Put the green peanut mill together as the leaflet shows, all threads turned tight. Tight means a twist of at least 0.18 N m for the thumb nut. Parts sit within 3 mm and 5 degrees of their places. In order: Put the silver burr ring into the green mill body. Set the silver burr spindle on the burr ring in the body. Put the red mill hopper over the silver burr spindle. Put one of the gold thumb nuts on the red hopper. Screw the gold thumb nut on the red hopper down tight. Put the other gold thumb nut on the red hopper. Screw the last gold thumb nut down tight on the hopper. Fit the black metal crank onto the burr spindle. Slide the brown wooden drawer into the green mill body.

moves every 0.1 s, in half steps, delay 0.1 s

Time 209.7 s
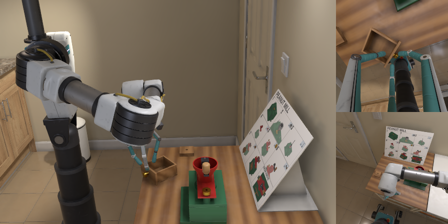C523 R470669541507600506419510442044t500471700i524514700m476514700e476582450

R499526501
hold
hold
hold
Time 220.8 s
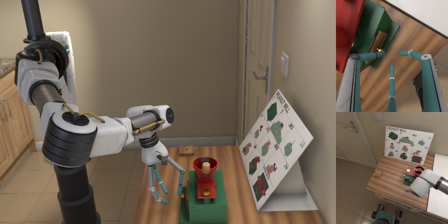C523 R491673500525597499403525503056t500462700i528516699m472516699e444576421

R453388504500500521500t500508500m496502500
R459378504501500525500t500515500
R465380503500500527500t500513500e492456490
R470396503500500524500
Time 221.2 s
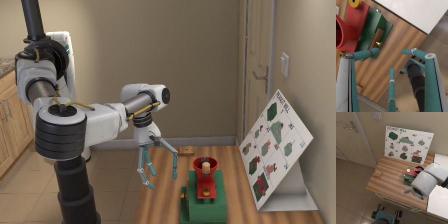C523 R483655500515599500401515504073t500453700i536520699m464520699e441570419

R476420503500500518500
R483448504499500513500
hold
R496490502500500503500
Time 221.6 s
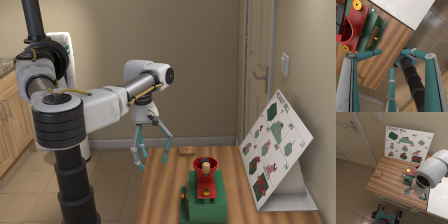C523 R478639500503600500400503504070t500458700i536520699m464520699e442564419

hold
hold
hold
hold
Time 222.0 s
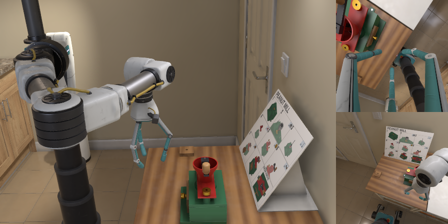C523 R477638500501600500400501504070t500458700i536520699m464520699e442564419

hold
hold
hold
hold
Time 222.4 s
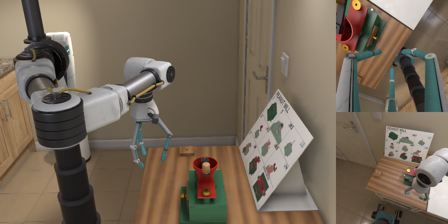C523 R477638500501600500400501504070t500458700i536520699m464520699e442564419

hold
hold
hold
hold
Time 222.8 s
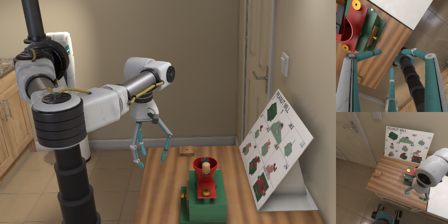C523 R477638500501600500400501504070t500458700i536520699m464520699e442564419

done
